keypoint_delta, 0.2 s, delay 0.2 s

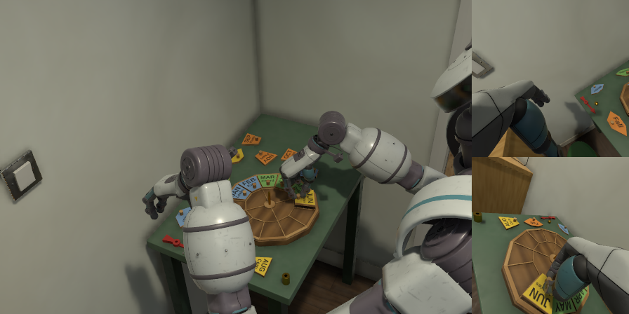R 111 1137 1239, 4 100 -1, -100 4 -6, 0, tips 22 43 153, 24 71 155, 9 56 79. L -202 890 905, 0 100 0, 87 0 -50, 119, tips 21 14 152, 30 -130 154, 6 -130 154. Base. Camera 1205, -5 62 79, 100 8 0

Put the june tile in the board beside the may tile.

R500502501497500500506500500t503513496i502487496m500500500 L500500500
